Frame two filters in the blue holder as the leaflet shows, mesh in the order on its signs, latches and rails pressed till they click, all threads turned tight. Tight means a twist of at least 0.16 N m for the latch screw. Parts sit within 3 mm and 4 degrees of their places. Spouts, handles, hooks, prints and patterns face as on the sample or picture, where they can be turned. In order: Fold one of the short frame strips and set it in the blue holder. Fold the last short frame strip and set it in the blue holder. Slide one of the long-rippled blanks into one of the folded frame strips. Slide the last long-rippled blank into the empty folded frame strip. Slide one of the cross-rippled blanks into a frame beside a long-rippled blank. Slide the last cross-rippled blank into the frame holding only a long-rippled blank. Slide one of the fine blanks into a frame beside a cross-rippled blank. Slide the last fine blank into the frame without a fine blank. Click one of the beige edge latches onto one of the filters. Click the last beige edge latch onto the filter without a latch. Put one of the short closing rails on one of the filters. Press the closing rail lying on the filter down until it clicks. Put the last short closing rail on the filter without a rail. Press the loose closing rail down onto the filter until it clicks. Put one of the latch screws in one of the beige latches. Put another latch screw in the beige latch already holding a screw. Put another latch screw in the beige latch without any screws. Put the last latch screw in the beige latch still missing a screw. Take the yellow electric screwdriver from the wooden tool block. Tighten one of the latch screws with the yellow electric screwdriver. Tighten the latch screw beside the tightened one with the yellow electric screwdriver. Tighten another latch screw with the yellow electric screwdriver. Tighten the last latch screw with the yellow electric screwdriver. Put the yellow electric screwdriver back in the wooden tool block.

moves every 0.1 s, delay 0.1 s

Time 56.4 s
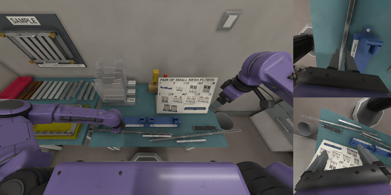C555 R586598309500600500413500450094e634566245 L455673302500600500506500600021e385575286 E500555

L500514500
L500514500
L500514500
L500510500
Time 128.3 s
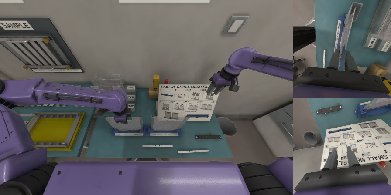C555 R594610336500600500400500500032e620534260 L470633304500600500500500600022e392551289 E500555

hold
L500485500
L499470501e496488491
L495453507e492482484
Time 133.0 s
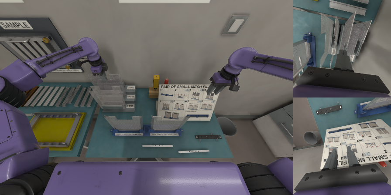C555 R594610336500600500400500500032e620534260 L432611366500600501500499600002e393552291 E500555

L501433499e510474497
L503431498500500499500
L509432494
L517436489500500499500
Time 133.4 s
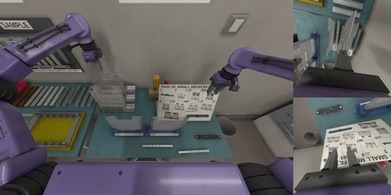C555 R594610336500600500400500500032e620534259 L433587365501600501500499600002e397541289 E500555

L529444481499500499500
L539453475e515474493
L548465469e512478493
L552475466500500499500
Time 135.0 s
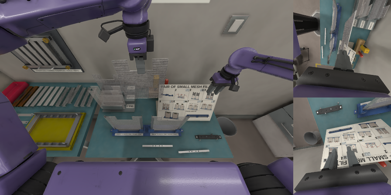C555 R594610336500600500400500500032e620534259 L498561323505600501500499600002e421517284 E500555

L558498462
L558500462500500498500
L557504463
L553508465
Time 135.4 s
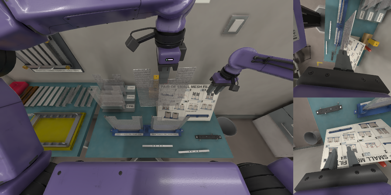C555 R594610336500600500400500500032e620534259 L520561309505600501500499600002e439513282 E500555

L538512475
L520514487e513504504
L506511497e502505506
L499507500499501499500e498503505
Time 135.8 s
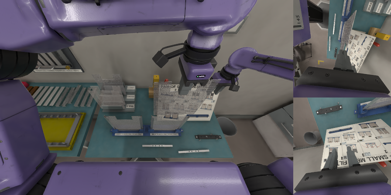C555 R594610337500600500400500500032e620534260 L531564301506600501500499600002e446512281 E500555

L498502501
hold
hold
hold
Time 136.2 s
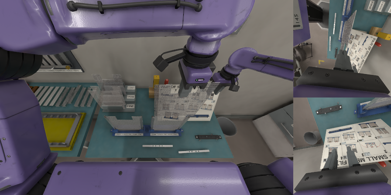C555 R594610336500600500400500500032e620534260 L532566301507600500501500600002e446513282 E500555

L501509500
L501517500
L501520500
L500516500
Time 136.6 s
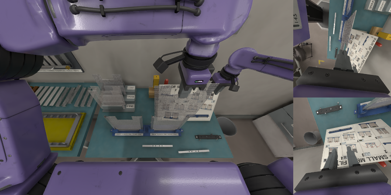C555 R594610336500600500400500500032e620534259 L532568301507600500501500600002e446514282 E500555

L500510503
L499505506500499499500
L499501508
L499500508
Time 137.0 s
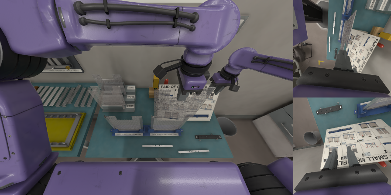C555 R594610336500600500400500500032e620534260 L532573301507600500501500600002e446515283 E500555

L497500506
L494500503
L491500501
L490500500
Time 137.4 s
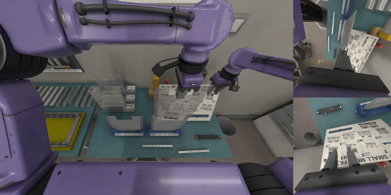C555 R594610336500600500400500500032e620534259 L531573304507600500500500600002e445515284 E500555

L492502500
L495505500
L498507500e498504504
L499509500500500501500
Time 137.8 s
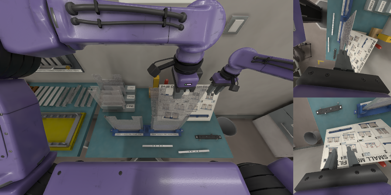C555 R594610336500600500400500500032e620534260 L529573304508600500500500600002e443515284 E500555

L503512499500500503500
L507515499500500504500
L510518498500500505500
L511518499501500505500
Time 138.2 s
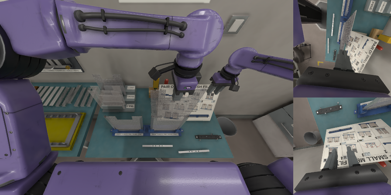C555 R594610336500600500400500500032e620534259 L529577304505600500500500600002e445516285 E500555

L508514499501500504500
hold
L500502499500500501500
hold
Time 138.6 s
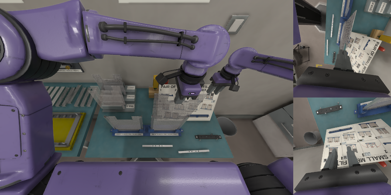C555 R594610336500600500400500500032e620534259 L532582303500600501500499600002e450517285 E500555

hold
L500500500
L501512500
L501534499e501510511
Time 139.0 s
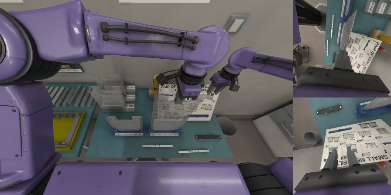C555 R594610336500600500400500500032e620534259 L532582303500600500500500600002e451517285 E500555

L500555499e504516516
L499567499e506520518
L500570499e509522517
L500571499
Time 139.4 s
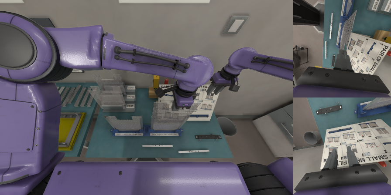C555 R594610336500600500400500500032e620534259 L532600303500600500500500600002e452521289 E500555

L500567499
L499560499
L499549499
L499536499e508516508
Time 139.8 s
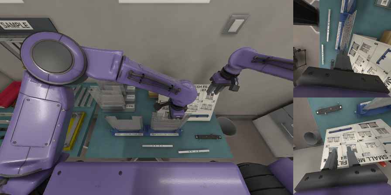C555 R594610336500600500400500500032e620534259 L532622303500600500500500600002e457529294 E500555

L500523500
hold
hold
hold
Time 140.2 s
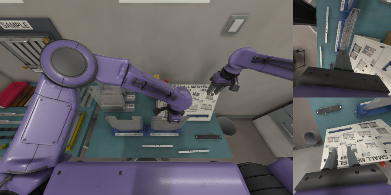C555 R594610336500600500400500500032e620534259 L532629303500600500500500600002e459534296 E500555

hold
L500501500500500500521
hold
hold
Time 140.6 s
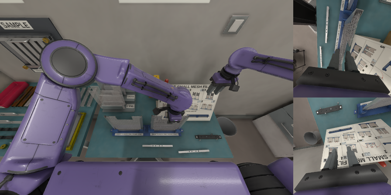C555 R594610336500600500400500500032e620534260 L532630303500600500500500600023e459534296 E500555

hold
L499499500
hold
hold
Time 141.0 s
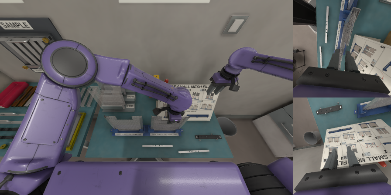C555 R594610336500600500400500500032e620534259 L532630303500600500500500600023e459534296 E500555

hold
L500485500
L499470501
L493452505
L484445511e471479493
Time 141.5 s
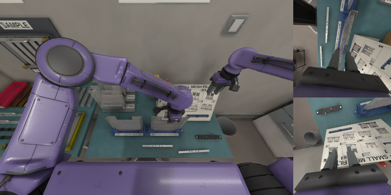C555 R594610336500600500400500500032e620534259 L532624303500600500500500600023e456530294 E500555

L470448521
L458458530
L449471537
L444482541e449500502
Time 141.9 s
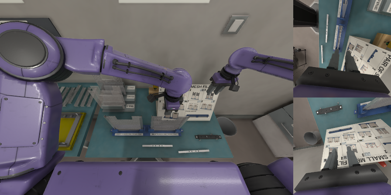C555 R594610336500600500400500500032e620534260 L524609309500600501500499600023e446525294 E500555

L441491542e450506503
L440497543e452510502
L440500543e455512500
L440500543
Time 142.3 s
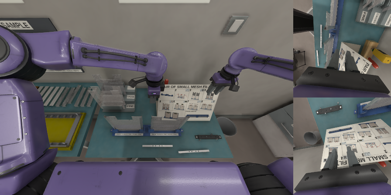C555 R594610336500600500400500500032e620534259 L505604323501600500500500600023e429526294 E500555

L441500543
L441500543
L441501543e468515498
L441501543e471517498
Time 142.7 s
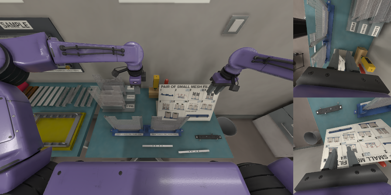C555 R594610336500600500400500500032e620534259 L486604337501600500500500600023e416530293 E500555

L440501543e475517499
L440500543e480516499
L441500542e484516501
L441500542
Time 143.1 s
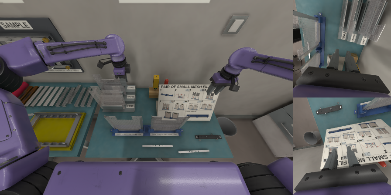C555 R594610336500600500400500500032e620534259 L466604352501600500500500600023e407536293 E500555

L441502543500500500500
L442503543
L443509542
L447515538
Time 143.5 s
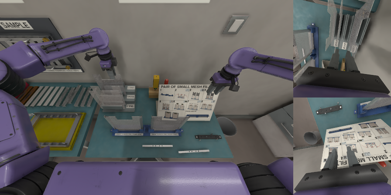C555 R594610336500600500400500500032e620534259 L446605366501600499500501600023e404541294 E500555

L463528527e501524511
L481537514e499522508
L495532505e498516505
hold
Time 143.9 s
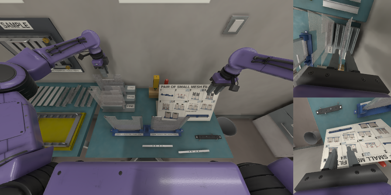C555 R594610336500600500400500500032e620534259 L432614376501600499500501600023e404550298 E500555

hold
hold
hold
hold
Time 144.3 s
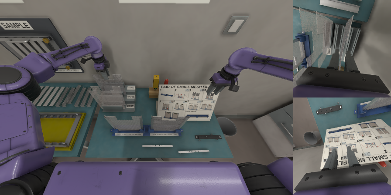C555 R594610336500600500400500500032e620534260 L432617376500600500500500600023e404551298 E500555

L500507501
L500513502
L500516501
L500514501
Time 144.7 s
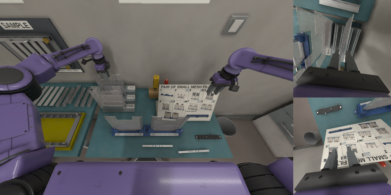C555 R594610336500600500400500500032e620534260 L432620377501600500500500600023e404551298 E500555

L500513500
L500512500
hold
hold
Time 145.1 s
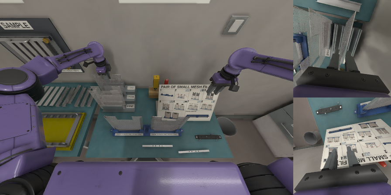C555 R594610336500600500400500500032e620534260 L432624377500600500500500600023e405554299 E500555

hold
hold
L500500500500500500478
hold
hold
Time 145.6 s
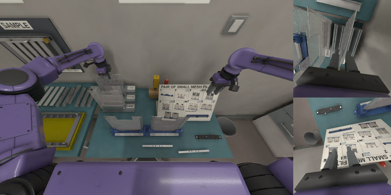C555 R594610336500600500400500500032e620534260 L432625377500600500500500600008e405554299 E500555

hold
hold
L500500499
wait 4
L500483499
L500466499
